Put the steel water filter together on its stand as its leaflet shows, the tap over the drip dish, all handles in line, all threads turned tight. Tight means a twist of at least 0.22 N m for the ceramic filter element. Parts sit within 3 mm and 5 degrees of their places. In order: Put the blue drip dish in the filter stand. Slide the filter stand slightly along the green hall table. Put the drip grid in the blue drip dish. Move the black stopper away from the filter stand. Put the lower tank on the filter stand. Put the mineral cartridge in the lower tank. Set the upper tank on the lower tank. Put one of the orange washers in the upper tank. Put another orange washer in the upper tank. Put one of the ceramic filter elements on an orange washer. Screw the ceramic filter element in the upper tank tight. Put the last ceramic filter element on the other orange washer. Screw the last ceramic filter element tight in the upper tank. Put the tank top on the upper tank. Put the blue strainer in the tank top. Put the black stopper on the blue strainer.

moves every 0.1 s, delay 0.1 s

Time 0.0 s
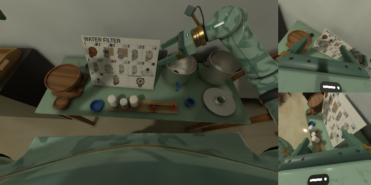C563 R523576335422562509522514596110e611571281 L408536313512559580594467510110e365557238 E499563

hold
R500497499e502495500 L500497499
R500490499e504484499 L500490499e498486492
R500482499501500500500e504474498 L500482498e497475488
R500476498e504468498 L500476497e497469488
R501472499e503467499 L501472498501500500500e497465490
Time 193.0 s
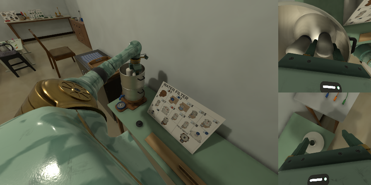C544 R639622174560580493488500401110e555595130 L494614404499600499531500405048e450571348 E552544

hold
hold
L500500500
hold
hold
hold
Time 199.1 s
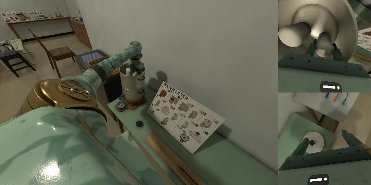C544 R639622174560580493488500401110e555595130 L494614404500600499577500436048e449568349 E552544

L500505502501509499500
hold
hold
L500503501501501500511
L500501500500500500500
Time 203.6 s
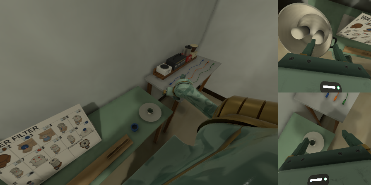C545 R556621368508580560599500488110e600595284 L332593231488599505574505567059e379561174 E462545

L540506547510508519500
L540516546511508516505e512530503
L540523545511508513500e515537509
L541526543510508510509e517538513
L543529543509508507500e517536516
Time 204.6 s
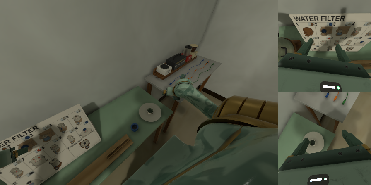C545 R556621368508580560599500488110e600595284 L378616277463582543587515546076e395592184 E462545

L551530535503510497500e522521522
L552530534503510497504e522519520
L552531532503511497500e523517520
L552530531502511497500e523514520
L553531529501510496500e523513521
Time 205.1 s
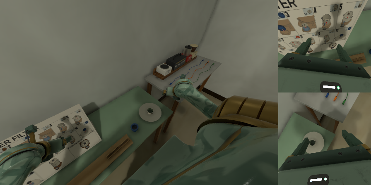C545 R556622368508580560599500487110e600595284 L405632296476581553595508530084e407603196 E462545

L555530529501510496500e523511522
L555531528501510497500e523509522
L555530527501510497500e523507523
L555530525501510497500e524506523
L555530524502510497500e525504523
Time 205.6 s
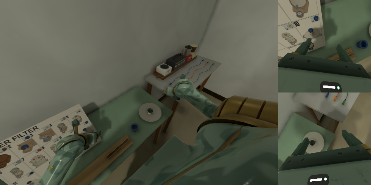C545 R556622368508580560599500487110e600595284 L435648311491581557599502512084e420609209 E462545

L554530524503510498500e526502523
L553529523503509499500
L545525519503507500500
L536520515503506500500
L524514509503504499500
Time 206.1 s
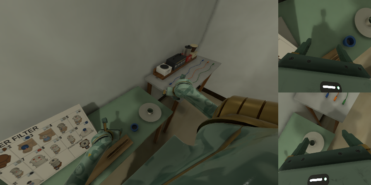C545 R556622368507580560599500487110e600595283 L462662323502578562600501496084e434610221 E462545

L514509505502502499500
hold
hold
hold
L500500500
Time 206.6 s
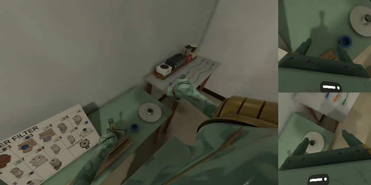C545 R556622368507580560599500488110e600595283 L468665326504577564600500493084e438609224 E462545

L500500500 B500499499
B503492492
B509480480
B514467467
B517456457
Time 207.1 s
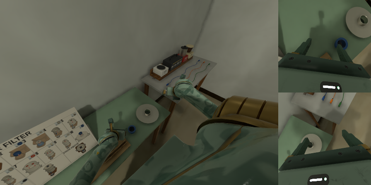C544 R556621368508580560599500487110e599595284 L468665326505577564600500493084e438610223 E462545

B520449450
B521447447
B520449449
B517455455
B514465466
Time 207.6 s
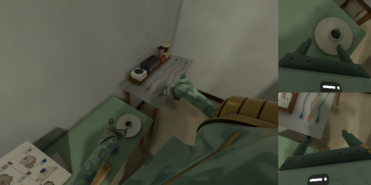C545 R556622368507580560599500488110e598595282 L468665325504577564600500493084e437609221 E462545

B509479479
hold
hold
hold
hold
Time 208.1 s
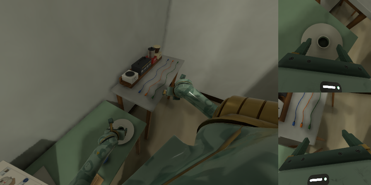C544 R556621368507580560599500488110e600595284 L468665326504577564600500493084e439609225 E462545

hold
hold
hold
L500507504
L501515510
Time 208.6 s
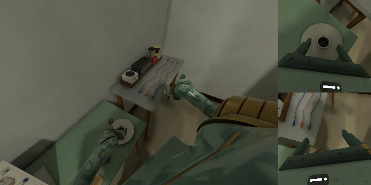C545 R556622368507580560599500488110e600595284 L468666326504577564600500493084e438609225 E462545

L501522513
L500525512
L500522508
L500514504500501500460
L500507501500501500460
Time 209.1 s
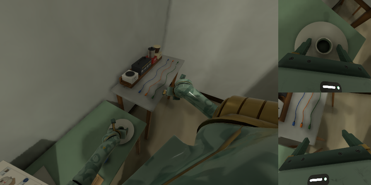C545 R556622368507580560599500487110e600595283 L468677331504577564600500493084e443606233 E462545

L500501500500500500460
L500500500500499500460
L500500500500499500490
L500500500500500500490
L500500500500500500490
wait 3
L498493495500499500500
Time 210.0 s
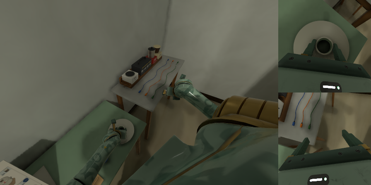C545 R556622368507580560599500488110e600595283 L468678332504577564600500493055e444605234 E462545

L496484490500498500500
L495471483500496500500
L493460476500494500500
L490453470501493500500e491515461
L489453469501493500500
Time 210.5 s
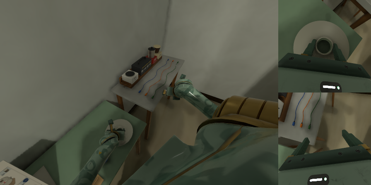C545 R556622368507580560599500488110e600595283 L466667325501577563600500499055e439610224 E462545

L490459472500493500500
L492468478500494500500
L495478485500496500500
L497486490500498500500
hold
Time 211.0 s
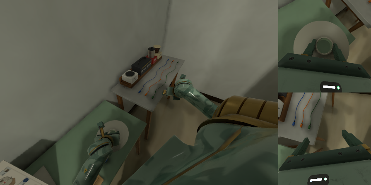C545 R556622368507580560599500488110e600595283 L461648311494577564600500510055e438614210 E462545

L499497499
hold
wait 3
L501499500
L502499500
hold
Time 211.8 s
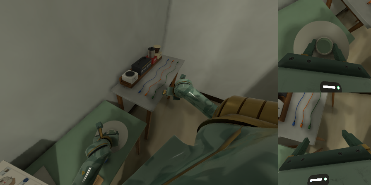C545 R556622368507580560599500488110e600595283 L461646310494577563599500510055e438615209 E462545

hold
hold
B499503504
B496511516
B493522533
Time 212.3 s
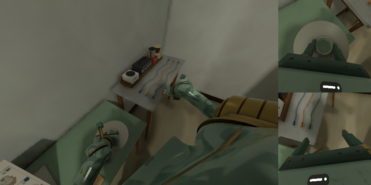C545 R556622367507580560599500488110e600595283 L461646310493577563599500510055e438615209 E462545

B489532547
B486538555
B486539556
B488535551
B491527539
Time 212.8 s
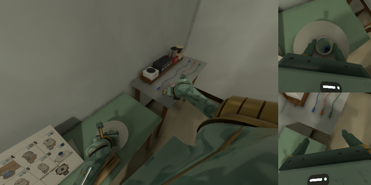C544 R556622368508580560599500487110e603595284 L461646311494577564599500510055e439615212 E462545

B495516523
hold
hold
hold
hold
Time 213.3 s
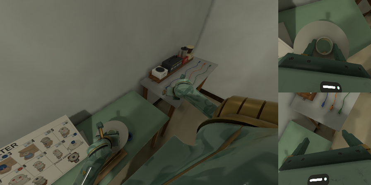C545 R556622368507580560599500487110e600595283 L461646310494577563599500510055e437615208 E462545

hold
hold
hold
hold
hold
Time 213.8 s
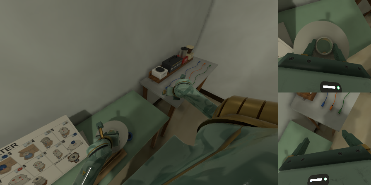C545 R556622368507580560599500488110e600595283 L461646310494577563599500510055e438615209 E462545

E502500
E516500
E543500
E577500
E609500
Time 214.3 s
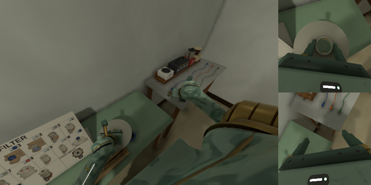C545 R569622362513580559598500478110e605595273 L469646314500577564600500501055e436615215 E468545

E633500
E644500
E643500
E630500
E604500
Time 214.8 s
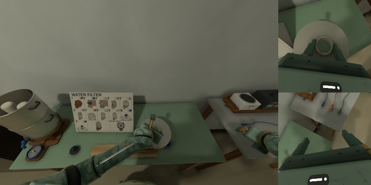C545 R639622285548580536560500420110e608595195 L532646314541577549576500435055e442615260 E508545

E569500
hold
hold
hold
hold
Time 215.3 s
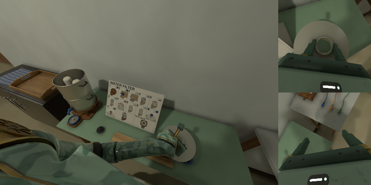C545 R649622241557580520533500406110e593595164 L556646300554577534553500415055e454615276 E526545

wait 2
L499498500
L493495504500499500500
L485491510500497499500
L473483519501494498500
L462476526501492498500
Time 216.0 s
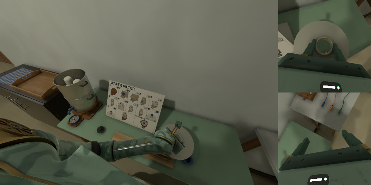C545 R649622240557580520532500405110e593595164 L552644303554576535556499417055e452615277 E526545

L454472531501491498500e467499503
L451470534502490498500e466497503
L449471535502490498500e466495505
L448471536502489499500e466492507
L448473536502489499500e467490508
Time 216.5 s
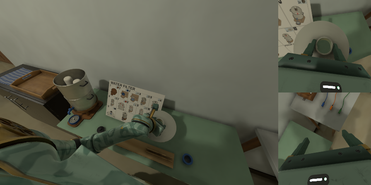C545 R649622240557580520533500405110e593595163 L526629320550574546569498428055e435613279 E526545

L448474536502489499500e467488509
L448474536502489500500e468487509
L447473536502489501500e468484510
L446474536502489501500e467481510
L446475535502489501500e467479509
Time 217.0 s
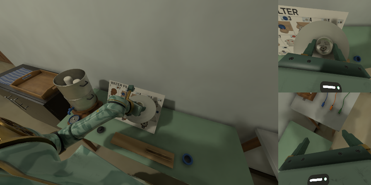C545 R649622240557580520533500405110e593595163 L499615340540572557582500443055e417607284 E526545

L446475535501489501500e468477509
L445474534500489501500e469475508
L445474533500489501500e470473506
L444474532500489501500e471472505
L444475530500489502500e474473503
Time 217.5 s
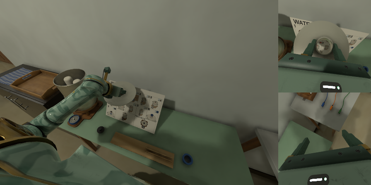C545 R649622240557580520533500405110e593595163 L469602358527572564592501460055e400594288 E526545

L444475529499489502500e478474503
L443474528498489501500e481475502
L442475525498489501500e484478500
L440479523498489501500e487483498
L439484521497489501500e490488497
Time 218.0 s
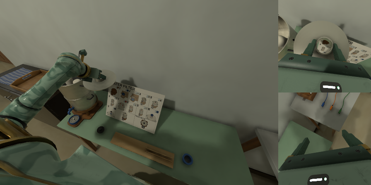C545 R649622240557580520533500405110e593595163 L439589373513575565598502478055e388580289 E526545

L436490517497488500500e493493495
L434495513497488500500e495497493
L434500506496488500500e497501492
L437502500496488500500
L446506495497490500500
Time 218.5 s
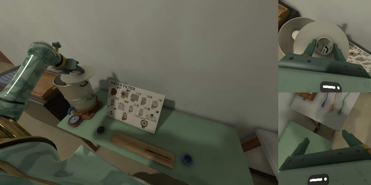C545 R649622240557580520533500405110e593595163 L404586379501579561600500499055e384577286 E526545

L457509492497492500500
L471509493498494500500
L483506495499496500500
L493504497
L498501499
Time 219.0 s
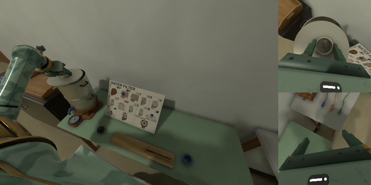C545 R649622240557580520532500405110e593595163 L387590376495581558599499510055e384579281 E526545

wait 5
L500499500
hold
hold
L499500504
L499501509
L499502511
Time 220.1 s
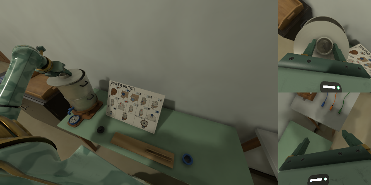C545 R649622240557580520532500405110e593595164 L387590377495581558599499510055e384579282 E526545

L500502510500500501500
L500501510
L499501509
L500502506501500500500
L500503502
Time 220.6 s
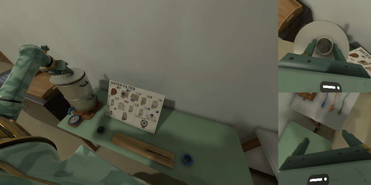C545 R649622240557580520532500405110e593595163 L386592383494581558599500510055e384577286 E526545

L500503501
L500502502
L500501504
L499499504
L499499503501500500500
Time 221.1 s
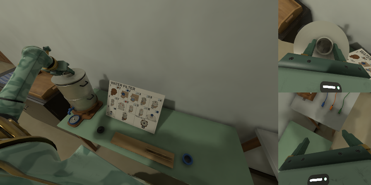C545 R649622240557580520532500405110e593595163 L386594385494581558599500510055e385577287 E526545

L500500502503500500500
L501502500504500501500
L500503499504500501500
L500502498503500500500
L500501498503500500500
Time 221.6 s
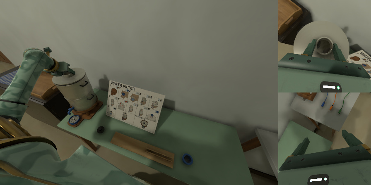C545 R649622240557580520532500405110e593595163 L386595386493578562599501510055e386579285 E526545

L500502499e504507498
L500503499
hold
L500500500
hold
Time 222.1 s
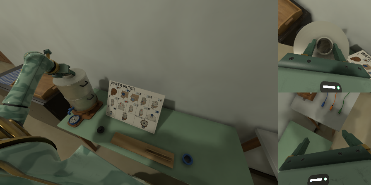C545 R649622240557580520532500405110e593595163 L386596385493577564599500510055e387582284 E526545

hold
L500500500
L500501499
hold
hold
L500501500
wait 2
L500501500500500500523
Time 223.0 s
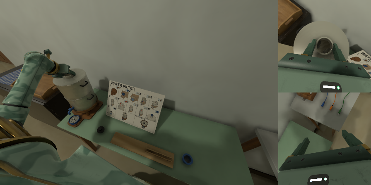C545 R649622240557580520532500405110e593595164 L386596386493577564599500510055e387582284 E526545

L499500500
hold
hold
L500499500
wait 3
L501492500
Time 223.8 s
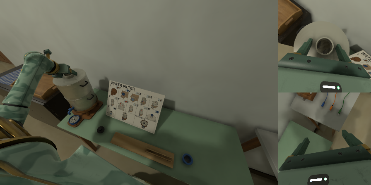C545 R649622240557580520532500405110e593595164 L386596386493577564599500510078e387582284 E526545

L503484499
L514482496500503500500
L526485493500505500500
L539489491500507500500
L548493489499508500500e500500502
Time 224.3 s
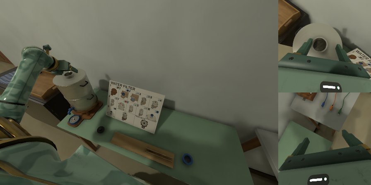C545 R649622240557580520532500405110e593595164 L392590384495576564600500507078e385580285 E526545

L555499487499509500500e502502503
L560504486500511500500e503502503
L562509485500511499500e504503503
L563514484499511499500e506504506
L563517484499512499500e508506508
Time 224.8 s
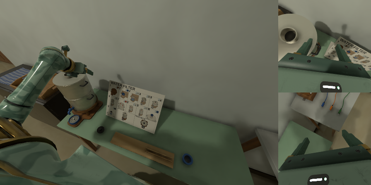C545 R649622240557580520532500405110e593595164 L421590378506576564599501490078e386580286 E526545

L563519484500512499500e512509510
L563519484500511499500e517512512
L563519484500511499503e522516514
L562519483500511500500e527520513
L562520482499511500500e532523512
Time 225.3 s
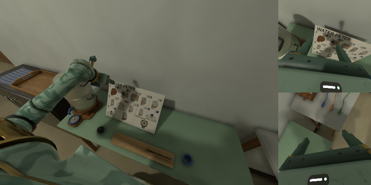C545 R649622240557580520532500405110e593595164 L454599369518577561596501470080e394585292 E526545

L562519482500511499500e536523510
L562519482500512499500e538524507
L562519481500512499500e539522505
L561519479500511499503e540520503
L560519478500511500500e540518501
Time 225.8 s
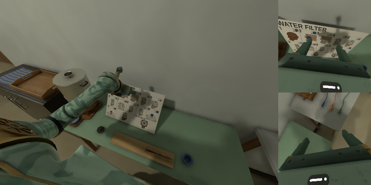C545 R649622240557580520532500405110e593595164 L487610360530577556588500452081e413597297 E526545

L560519477500511500500e540516499
L560519475500511499500e539513498
L559519473500511499503e537511496
L557520471500511500500e536510495
L556521469500511500500e535508493
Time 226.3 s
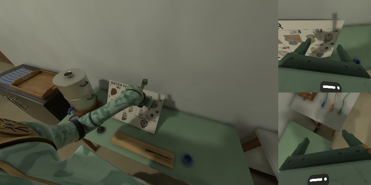C545 R649622240557580520532500405110e593595164 L519620347541577549576500435087e434605297 E526545

L553524468499511499500e532507492
L551526466499511499500e530505491
L547529463500511500500e527505489
L544530460500510500500
L540533458500510499500
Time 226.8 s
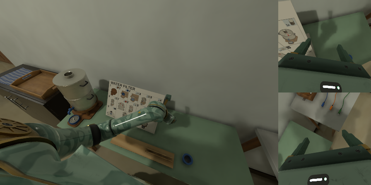C545 R649622240557580520532500405110e593595164 L547633329549578539562500422087e451609292 E526545

L536535456500510499500
L530536452500510500500
L524536449500510500500
L517536448500510500500
L510534448500510500500e505507478
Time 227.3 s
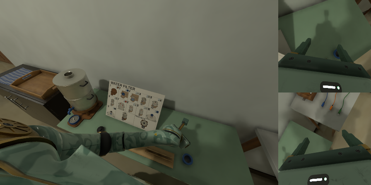C545 R649622240557580520532500405110e593595164 L565652305555578530547500412087e462611285 E526545

L504530455499508500500
L501524463499506499500
L500516475500505500500
L499509484500503500500
L499504493
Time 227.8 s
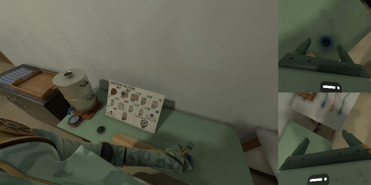C545 R649622240557580520532500405110e593595164 L567665284559578523535500406087e463613276 E526545

hold
hold
L500500500
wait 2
L505503501
L510508503
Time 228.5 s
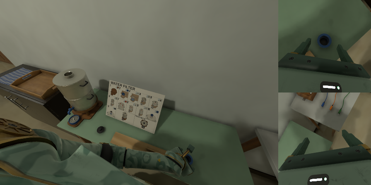C545 R649622240557580520532500405110e593595164 L567667282559578522535500406087e463613275 E526545

L513514504500501500500
L513518505
L508516503
L504510501500501500460
L501505500500500500460
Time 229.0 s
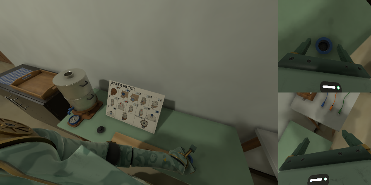C545 R649622240557580520532500405110e593595164 L573674284559578521534500406087e471611276 E526545

L500501500500499500460
L499500500500499500460
L500500500500500500490
L500500500500500500490
L500500500499500500490
hold
